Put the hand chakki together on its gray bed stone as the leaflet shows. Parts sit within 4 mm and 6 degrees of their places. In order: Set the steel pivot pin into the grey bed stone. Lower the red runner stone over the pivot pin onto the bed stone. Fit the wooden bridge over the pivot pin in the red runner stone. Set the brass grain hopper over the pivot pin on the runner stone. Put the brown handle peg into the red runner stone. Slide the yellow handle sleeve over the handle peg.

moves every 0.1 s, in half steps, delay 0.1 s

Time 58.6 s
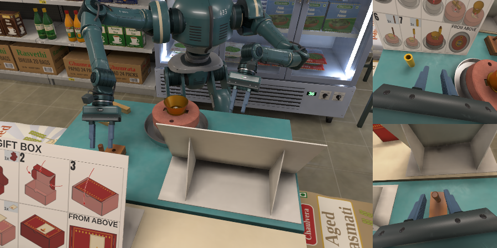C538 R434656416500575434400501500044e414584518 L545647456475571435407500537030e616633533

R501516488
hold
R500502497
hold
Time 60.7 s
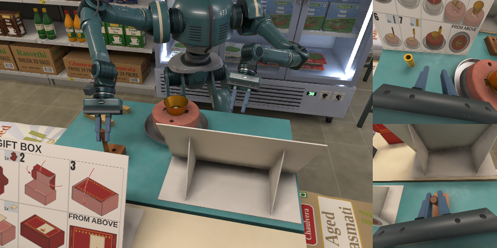C538 R437648418503574433400500497015e412580522 L545647456474571435407500537030e616633533

R547460574501484498500e460498555
R549462578501482498500e460506555
R551460580502480501500e465510551
R549462578502482501500
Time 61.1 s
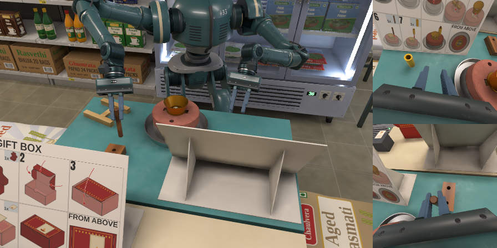C538 R447638434511574434401500484015e404578534 L545647456474571435407500537030e616633533

R545466573502484501500
R539472561502486501500
R535476550501488498500
R530478544501490498500
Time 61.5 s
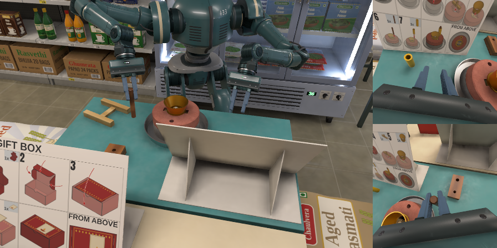C538 R457630450518574436404499472015e398581543 L545647456474571435407500537030e616633533

R525482541500492500500
R514490525
hold
R500500500
